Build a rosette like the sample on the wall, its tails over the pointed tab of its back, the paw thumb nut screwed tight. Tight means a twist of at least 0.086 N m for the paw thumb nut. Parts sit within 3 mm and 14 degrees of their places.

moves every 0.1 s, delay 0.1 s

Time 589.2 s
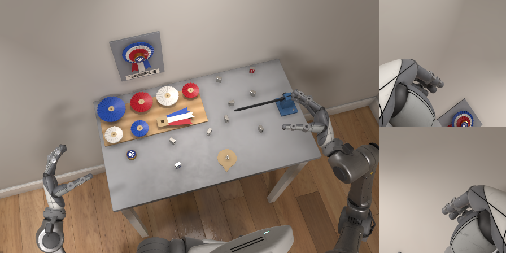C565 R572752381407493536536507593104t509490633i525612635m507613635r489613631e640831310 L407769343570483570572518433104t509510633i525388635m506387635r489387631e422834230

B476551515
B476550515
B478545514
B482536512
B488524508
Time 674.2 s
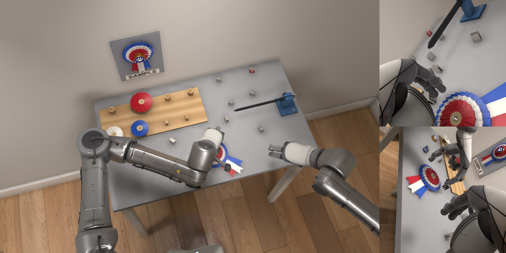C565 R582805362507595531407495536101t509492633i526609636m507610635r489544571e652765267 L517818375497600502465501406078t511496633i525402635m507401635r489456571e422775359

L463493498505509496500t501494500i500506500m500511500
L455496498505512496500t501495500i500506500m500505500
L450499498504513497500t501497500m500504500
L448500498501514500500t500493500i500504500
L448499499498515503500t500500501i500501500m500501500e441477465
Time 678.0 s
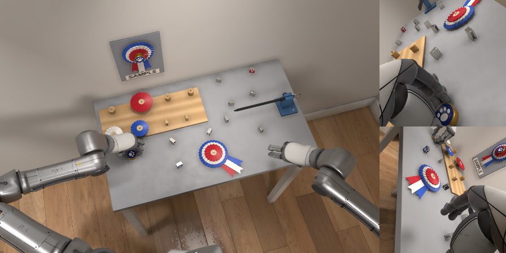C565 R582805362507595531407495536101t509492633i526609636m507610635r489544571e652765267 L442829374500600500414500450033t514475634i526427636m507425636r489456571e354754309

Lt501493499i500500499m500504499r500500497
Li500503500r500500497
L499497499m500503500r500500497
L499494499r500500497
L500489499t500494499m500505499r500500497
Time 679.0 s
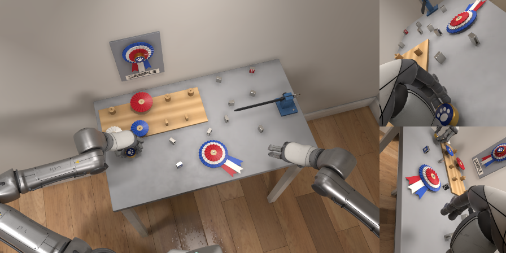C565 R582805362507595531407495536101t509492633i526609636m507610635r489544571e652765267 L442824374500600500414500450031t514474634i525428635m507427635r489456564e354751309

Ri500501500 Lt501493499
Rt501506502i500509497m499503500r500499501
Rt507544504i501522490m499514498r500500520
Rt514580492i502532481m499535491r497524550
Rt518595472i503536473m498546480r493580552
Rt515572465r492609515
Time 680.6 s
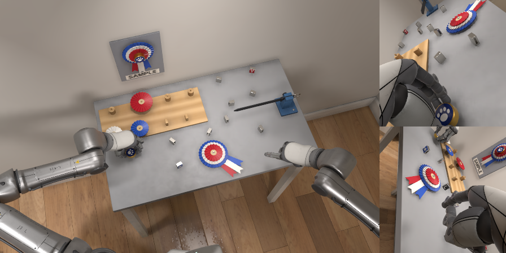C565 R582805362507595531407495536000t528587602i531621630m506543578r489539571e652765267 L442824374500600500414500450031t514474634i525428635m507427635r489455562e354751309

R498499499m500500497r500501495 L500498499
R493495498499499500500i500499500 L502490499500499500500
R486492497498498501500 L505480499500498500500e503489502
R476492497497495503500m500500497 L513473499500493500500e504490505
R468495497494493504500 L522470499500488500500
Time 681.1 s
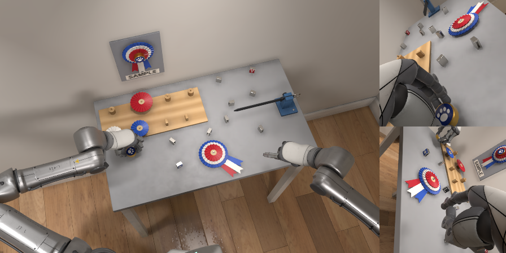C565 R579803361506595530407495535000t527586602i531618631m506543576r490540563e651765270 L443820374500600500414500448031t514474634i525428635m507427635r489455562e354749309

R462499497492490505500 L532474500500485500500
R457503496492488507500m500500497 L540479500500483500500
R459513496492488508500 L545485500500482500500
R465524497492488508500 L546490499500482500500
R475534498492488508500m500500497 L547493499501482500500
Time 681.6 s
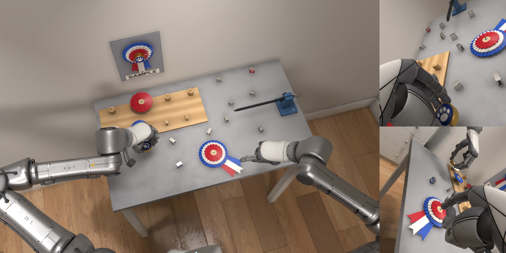C565 R560804359493598518403490520000t527586602i531618631m505544574r490540563e646776287 L459808375500600499430499428031t514474634i525428635m507427635r489455562e362751322

R485539499493489508500 L547496499501482500500e544511546
R492537499495491507500 L547498498500482500500
R496531499496493506500m501500498 L547498498500481500500
R499524499498496503500 L547498499501481500500
R500517499500498501500 L546500499501482500500
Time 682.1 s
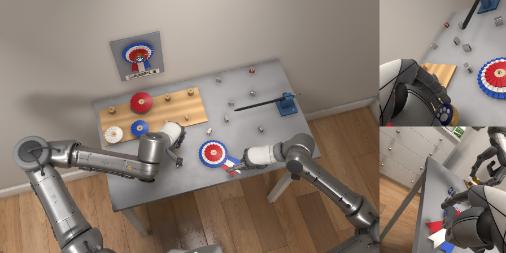C565 R549823358478597502403478502000t527586602i531618631m505544572r490540563e639793294 L484806375500600499459499409031t514474634i525428635m507427635r489455562e388757346

R499508499m500500498 L546501499500482500500
R499502499 L546501499500483500500e565499521
L542502499500486501500
Rm500499498 L536504499501489500500
L524508499501494500500
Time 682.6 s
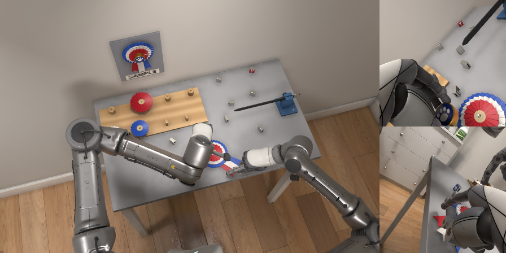C565 R549829358475597500403475500000t527586602i531618631m506544571r490540563e638796293 L512807375500600499495499400031t514474634i525428635m507427635r489455562e422758360

L512510499
L503507499
L499502499500500499500
L499499499
hold
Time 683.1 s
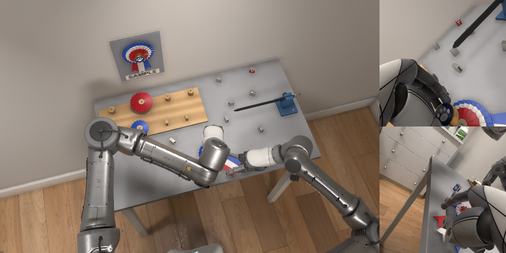C565 R548829358476597500403476500000t527586602i531618631m506544570r490540563e638796293 L520811375500600500500500400031t514474634i525428635m507427635r489455562e431761361

hold
R499502499 L499503499t500493499i500502500m499504499
R499506499 L498506500
R499508500 L498509500
R499509500 L498512500
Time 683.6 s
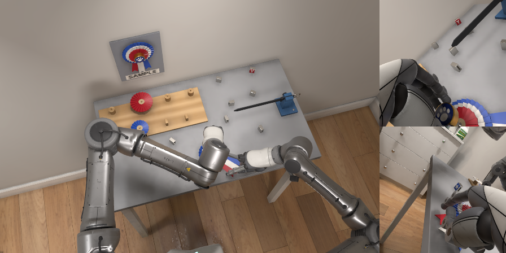C565 R549831358475597500403475500000t527586602i531618631m506544570r490540563e638797293 L520812376500600500500500400031t515474634i526427636m506426636r489455562e431762361

R499508500 L499515499
R499506499 L499515499
R499503499 L499514499t500493498
L499512499t500493498
L499510499t500493498
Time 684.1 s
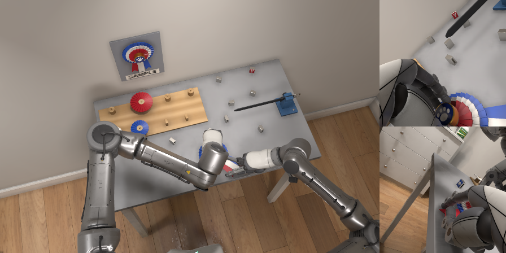C565 R549835358475597500403475500000t527586602i531619631m506544570r490540563e637799292 L519821376500600500500500400031t515474634i526427636m506426636r489455562e431767361

L499507499t500493499
L499503499t500494499
Lt500494499e501498500
Lt500494499
Lt500494499
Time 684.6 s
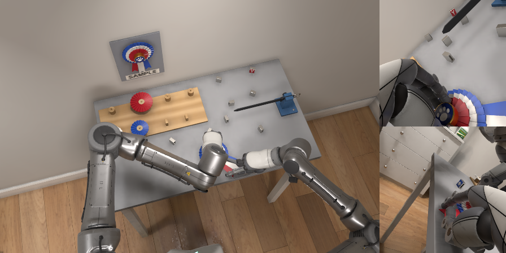C565 R549835358475597500403475500000t527586602i531619631m506544570r490540563e637798292 L519823376500600500500500400031t515474634i526427636m506427635r489455562e431769361

Lt499493499
Lt499494499
Ri500498500 L499500499500512500500t500489498i500504499m500507498
L499500499500534500500t500484496i499507498m500509497
L498500499500549500500t500483496r500499499e454492493
Ri500498501 L498499499500554499500t500483496i499507498m500510497
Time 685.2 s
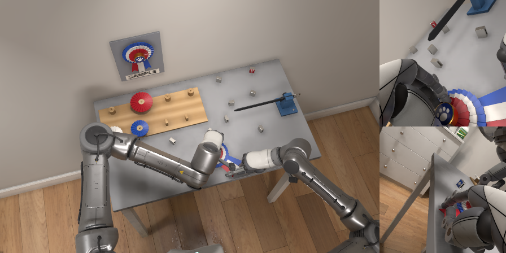C565 R548835358475597500403475500000t527586602i531619630m506544570r490540563e637798292 L520823376499600500468499405029t515473634i526429635m506427635r489455562e425768360

Ri500497501 L498499499500555499500t500483496
L498500499499556499500t500483496
L499500500499552499500t500483496e493458497
Ri499497502 L499499501499544499500t500483496r499500499
Ri499498501 L499499502499538499500t500483496e512475501
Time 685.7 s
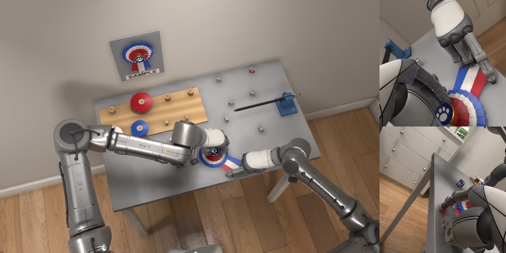C565 R548835358475597500403475500000t527586602i531618631m506544570r490540563e637798292 L519824375498600501403498476029t515473634i526429635m507428635r489454561e410755357

Ri499498502 L500499501500538499500t500482496e512510504
Ri500498501 L500499500500541499500t500483496e515536507
L499499499499545500500t500482496
Ri500499500 L500499498498549501500t500483496
Ri500498501 L501499497499553501500t500483496
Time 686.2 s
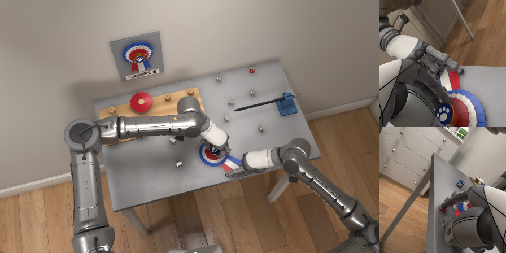C565 R548835358475597500403475500000t527586602i531618631m506544570r490540563e637799292 L519824376500600501414499552029t515473634i526429635m507428635r488454560e418759359

L501499497499555501500t500483496e558511506
L500499498499550501500t500483496
Ri500499500 L500499498499530501500t500483496
L499499498500510501500t500483496
Lt500483496
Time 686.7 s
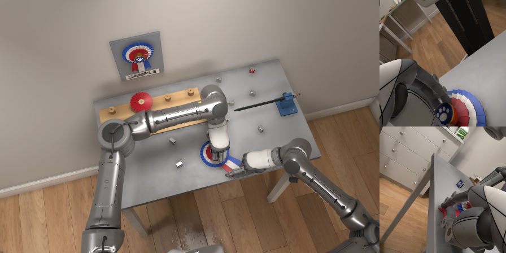C565 R549835358475597500403475500000t527586602i531619631m506544570r490540563e637799292 L520823376500600500475500597029t515473634i526429635m507428635r488454560e440765362

Ri499497501 Lt500483496
Lt500483496
Lt500488497i499504499m500507498
Lt500496500i500501500m500502500
Lt500501500i500499500m500499500
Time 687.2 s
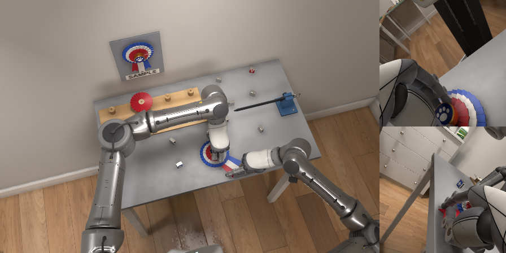C565 R548835358475597500403475500000t527586602i531619631m506544570r490540563e637799292 L519823376500600500475500597029t515473634i526429635m507427635r488454560e441765362

hold
L499498499500499500500i500499500m500499500
Ri500498501 L499497499500498500500t500501500i500499500m500499500
L499497499500493500500t500503500i500496500m500497500
L499498500500475500500t499507500i500491500m500492500r500501504
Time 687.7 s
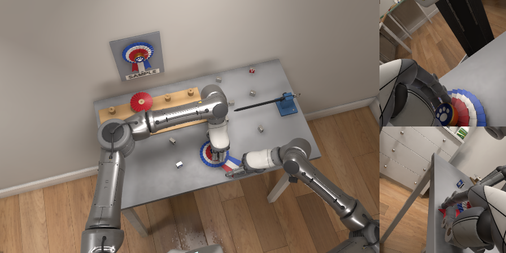C565 R548835358475597500403475500000t527586602i531619631m506544570r490540563e637799292 L519823376500600500472500596034t514476634i526427635m507425636r488454560e441764362

L499499500500458499500t499508500i500490500m500490500r501503507e458498498
Ri500497501 L498499499500449499500t499505500m500493500r501502508
L498499499500447499500r500501506e453483493
Ri500497500 L498499499501451499500r500500504
L499499499501454499500r500500503e473471492
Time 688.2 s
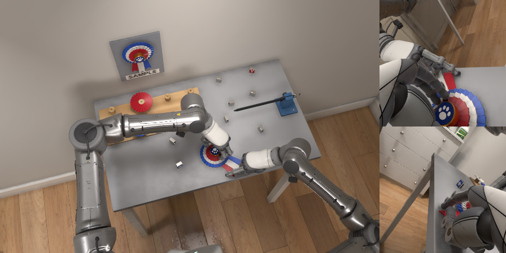C565 R548835358475597500403475500000t527586602i531618631m506544570r490540563e637799292 L519823376498600500411498545051t513483634i526416635m507415636r489456569e421760360

L499499499501458498500
Ri500497501 L499498498501462498500e489476494
Ri500498501 L499499497500464498500
L499500496500460499500
L499501498501454499500
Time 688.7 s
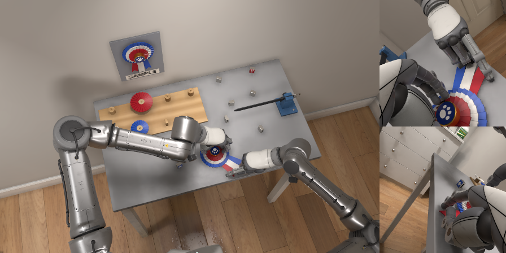C565 R548835358475597500403475500000t527586602i531618631m506544570r490540563e637799292 L519823376498600499403498477051t513483634i526416635m507415636r489456571e412748356

Ri499496502 L500499500502449499500e514528506
L500499499501446499500
L501499499501445499500e540513509
Ri499498501 L500499499502445501500
L500499499502458502500
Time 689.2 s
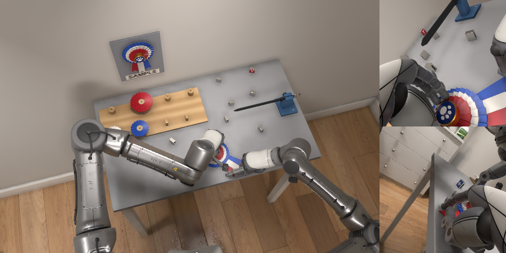C565 R548835358475597500403475500000t527586602i531618631m506544570r490540563e638800292 L519823376501600498463499407051t513483634i526416635m507415636r489456571e421760360

L500499499501480501500
hold
Ri500497501 L498499499
hold
Lt501496500i500503500m500504500
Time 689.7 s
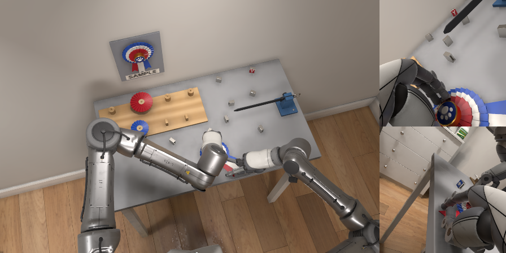C565 R548835358475597500403475499000t527586602i531618631m506544570r490540563e638800293 L519823376500600500501500400051t513483634i526416635m507415636r489456571e431761361

Lt501493500i500507500m500508500
Lt502490500i500510500m500511500
Ri499498501 Lt502489500i500511500m500511499
L499499500500501500500t501495500i500505500m500506499
Lt500499499i499501499m500501499
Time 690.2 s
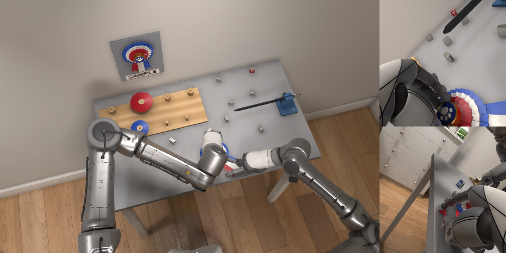C565 R548835358475597500403475500000t527586602i531618631m506544570r490540563e638800293 L519823376500600500500500400032t514474635i526426636m507427636r489456571e431761361

Ri500498500 L499500499500501500500t501492498i499503499m500503499r500500498
L499500499500502500500t501484496i499506498m500506498r500500497
L499500499500514500500t501483496i499508499m500507498r500500497
L499500499500535500500t501483496i499509498m500508497r500500497
L498499499500549499500t501484496i499510498m500508497r500500497e456496492
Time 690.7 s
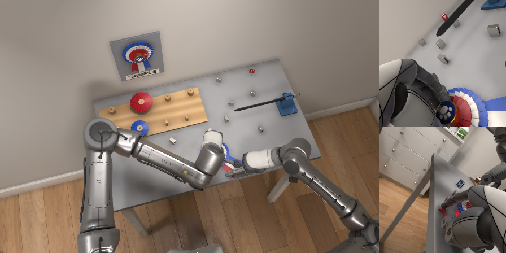C565 R549835358475597500403475500000t527586602i531619631m506544570r490540563e638800293 L520823376499600499490499400030t515472634i526426635m507427635r489456568e429761361

L498499499500553499500t501484496r500500497
Ri499497501 L499499499500554499500t501484496r500500497e466486491
L498499499499553499500t501484496r500499497
Ri499497502 L498499500499549499500t501484496r500499497e496464495
L499499501499542499500t501484496r500499497
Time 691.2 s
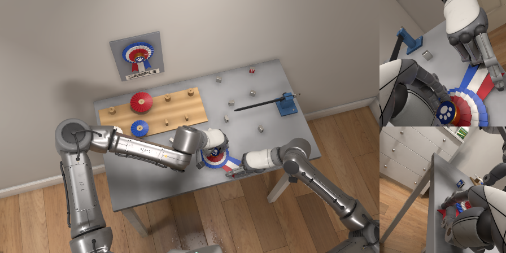C565 R548835358475597500403475500000t527586602i531618631m506544570r490540563e638800292 L519824375498600500408498460029t515472634i526427635m507428635r489456563e411754357

Ri500498501 L499498502500536499500t501484496i498508498m499507498r500499498
L500498501500535499500t501484496e508512504
L500498500500540500500t501484496r500498499e508542508
Ri500498501 L499499499499544500500t501484496
L500499498498549500500t500484496
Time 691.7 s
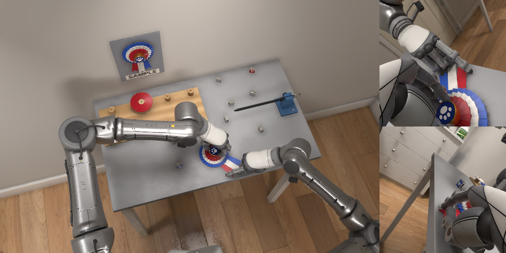C565 R548835358475597500403475500000t527586602i531618631m506544570r490540563e638800293 L519823376499600501406499533029t515472634i526427635m506429635r489454561e415752358

L500499498499553501500t500484496e548524510
L500499498499554501500t500484496
L500499498499552501500t500484496e556509504
L500499498499534501500t500484496
Lt500484496
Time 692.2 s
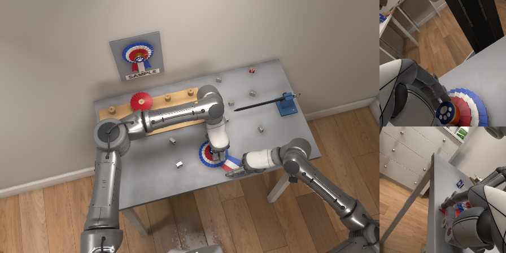C565 R549835358475597500403475500000t527586602i531619631m506544570r490540563e638800292 L519823376501600500471500596029t515472634i525427635m506429635r489453560e438764362

L498498499500502501500t500484496
Lt500484496
Lt500484496
Lt499487497i499507499m500505499
Lt500495499i500503499m500502499
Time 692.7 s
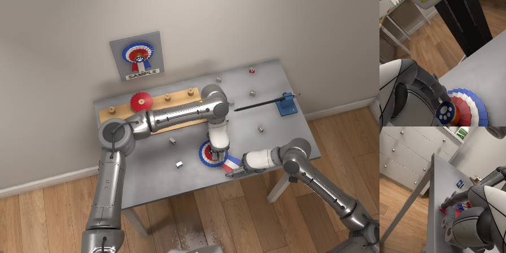C565 R549835358475597500403475500000t527586602i531618631m506544570r490540563e638800293 L519823376500600500475500597029t515472634i526427635m506429635r489453560e441763362

Ri500498500 Lt500501500i500500499m500500499
Li500499500m500499500
Lt500501500m500499500
L499499499500498500500i500499500m500499500
L499499499500495500500t500502500i500498500m500498500
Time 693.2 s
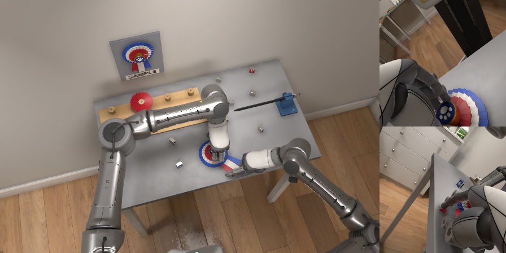C565 R548835358475597500403475500000t527586602i531619631m506544570r490540563e638800293 L519823376499600500475500597033t514475634i526425635m506427635r489453560e442763362

L499499499500479500500t499506500i500493500m500492500r500501503
Ri499497501 L499499499501460499500t499509500i500491500m500488500r500501505e461495500
L498499499501450499500t499507500i500494500m500491500r500501506
Ri499497502 L498498499500447499500t500503500i500497500m501496500r500501506e453482493
Ri500497502 L499498499500450498500r500502505
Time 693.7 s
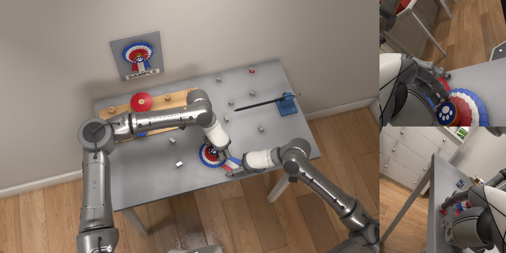C565 R548835358475597500403475500000t527586602i531618631m506544570r490540563e638800293 L519823376498600500423498564051t513483634i526416635m506415635r489454566e427761361

Ri500498501 L499498500501455498500r500502504e473467491
L499499500501458498500
L498499498500462498500r500501502
L498499496500465499500e487503497
L499499497501464499500e488527501
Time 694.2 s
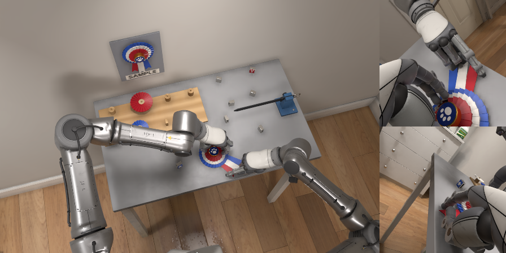C565 R549835358475597500403475500000t527586602i531618631m506544570r490540563e638800293 L519823376498600499401498489051t513483634i526416635m507415635r489457571e414744356

Ri500498501 L500500499501457499500
L500499499501450499500
L500499499502447499500e520523508
L500499500502446499500
L501499500501445500500e547509509
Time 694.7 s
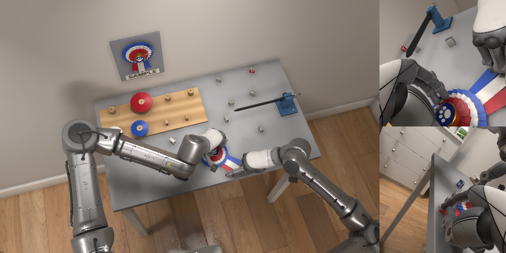C565 R548835358475597500403475500000t527586602i531618631m506544570r490540563e638800292 L519823376500600499446499416051t513483634i526416635m507415635r489457572e415757358

L500500499501451501500
L500499499502470501500
hold
hold
L499499499500500501500
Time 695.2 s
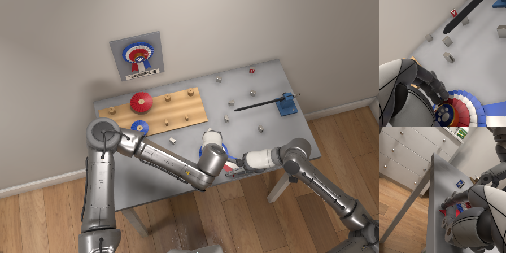C565 R548835358475597500403475500000t527586602i531619631m506544570r490540563e638800293 L519823376501600500500500400051t513483634i526416635m507415635r489457572e431761361

hold
L499499499
Ri500498500
hold
hold
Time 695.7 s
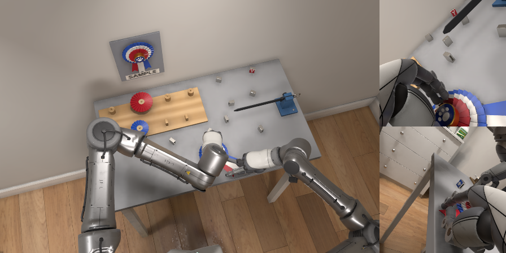C565 R548835358475597500403475500000t527586602i531618631m506544570r490540563e638800293 L519823376500600500500500400051t513483634i526416635m507415635r489457572e432761361

L498499500
hold
Ri500497501
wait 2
Ri500497502 Lt501496500i500504500m500504500
Lt501493500i500507500m500507500
Lt502490500i500510500m500510500
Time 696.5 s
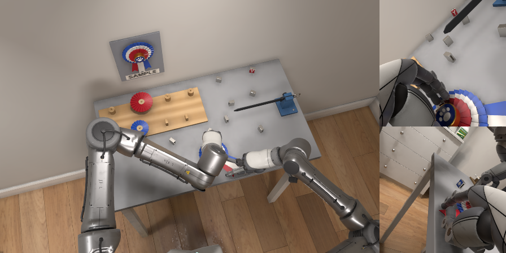C565 R548835358475597500403475500000t527586602i531619631m506544570r490540563e638800293 L519823376500600500500500400047t513481634i526418635m507417635r489457572e431761361

L499500499500501500500t502489500i500511500m500511500
Ri500498501 Lt500498500i500501500m500501500
Lt500494499i499503499m500502499r500499498
Ri500498500 L499500499500501500500t501487496i499505498m499504497r500500497
Ri500499500 L499501499500502500500t501484496i499507498m499507497r500500497
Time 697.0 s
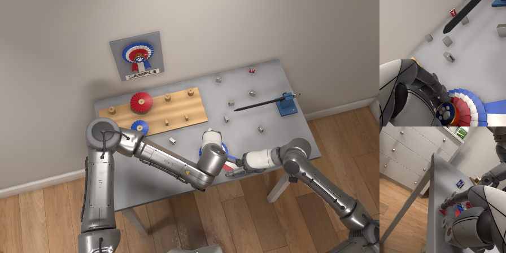C565 R549835358475597500403475500000t527586602i531619632m506544570r490540563e638800293 L519823376500600500499500400033t515474634i526425635m507425635r489456571e431761361

L499500499500516500500t501484496i499509498m499508498r500500497e487497498
Ri500498501 L499500499500537500500t501485496r500500497
L499499499500550499500t501485496r500500497e456496492
L498500499499554499500t501485496r500500497
L498500500499554499500t500485496m501507498r500499497e468485491
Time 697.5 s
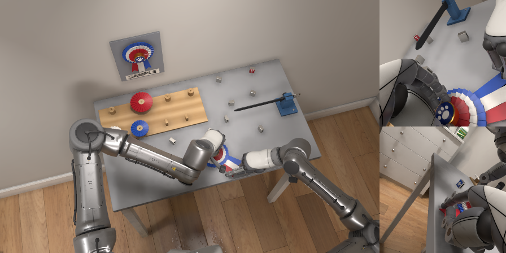C565 R548835358475597500403475500000t527586602i531619631m506544570r490540563e638800293 L519823376499600500454500411030t515472633i526426635m506426634r489457566e419759359

L498500500499553499500t500485496r500499497
L498500499499548499500t500485496r500499497e500463495
L498499500499539499500t500485496
L499498502500534499500t500485497r500499498e514482500
Ri499498500 L500499502500535500500t500485497e507519505
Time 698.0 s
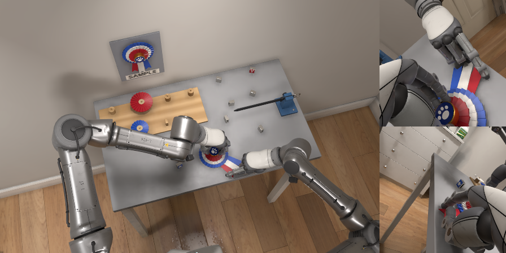C565 R549835358475597500403475500000t527586602i531619631m506544570r490540563e638800292 L519823376499600501401499489030t515472633i526427635m507426634r489455561e413744356

L500499500499540500500t500485496r500498499e509551510
L499499499498544500500t500484496
Ri500497501 L499499498499548500500t500484496
L501499498500552501500t500485496
L501499498500554501500t500485496
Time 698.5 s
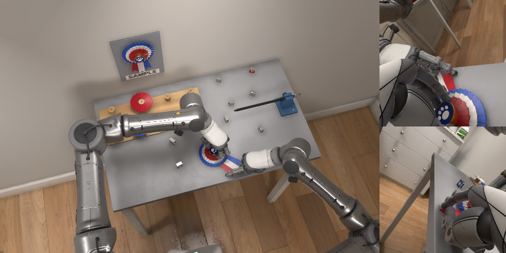C565 R548835358475597500403475500000t527586602i531619631m506544570r490540563e638800293 L519823376500600501424500565030t515472634i526427635m507426634r489453560e421760360

L500499498499552501500t500484496e556506504
L499499498499534502500t500484496
Lt500485496
Ri499496502 L499499499500502501500t499485496
Lt499490498i499505499m500504499
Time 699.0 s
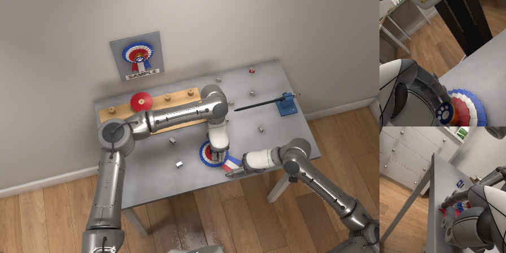C565 R549835358475597500403475500000t527586602i531619630m506544570r490540563e638800293 L519823376500600500475500597030t515472634i526427635m507426635r489453560e441764362

Lt499492498i499504499m500503499
Lt500497500i500502500m500501500
Lt500500499i500500499m500501500
Lt500500499i500499500m500499500
Ri500497501 L499498499t500500499
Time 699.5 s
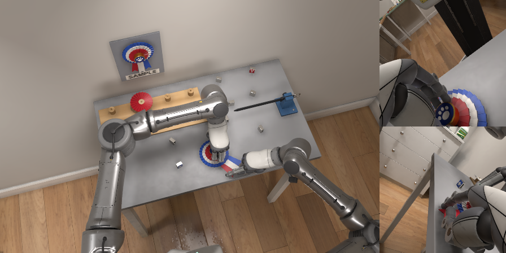C565 R548835358475597500403475500000t527586602i531618631m506544570r490540563e638800293 L519823376500600500475500597033t514474634i526426635m507425635r489453560e441764362

L499498499500498500500i500499500m500499500
L499498499500495500500t500502501i500497500m500497500
L499499499501479500500t499506501i500494500m500493500r500501503
L499499500501460500500t499508500i500492500m500492500r500501505
Ri499497501 L497499500500450499500t499506500r500501506e452493497
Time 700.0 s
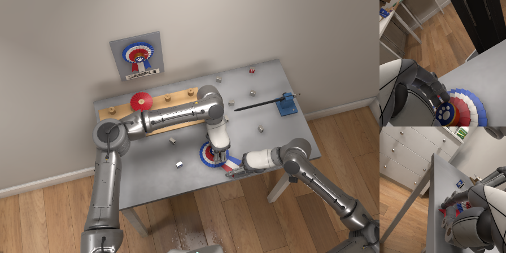C565 R549835358475597500403475500000t527586602i531619631m506544570r490540563e638800293 L519823376499600501454499589042t514478634i526421635m507420635r489454562e437764362

L498498499500447498500r500501506
L499498499501450499500r500501505e461478492
L499499499501454499500r500502504e472466491
Ri500498501 L499499499501457498500
L499498498500461498500r500501502e484480493
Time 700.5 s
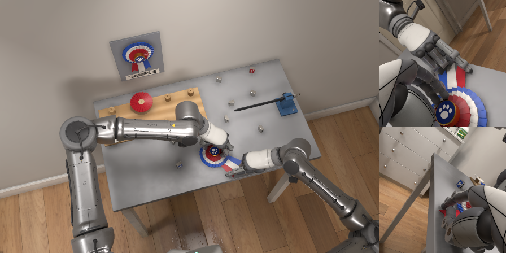C565 R548835358475597500403475500000t527586602i531618631m506544570r490540563e638800292 L519823376497600500401497516051t513483634i526416635m507416635r489456570e416752358

L499498497500464498500e486508497
L499500497501461499500
L499500498501455499500
L500499499501449498500
L501499500502447499500
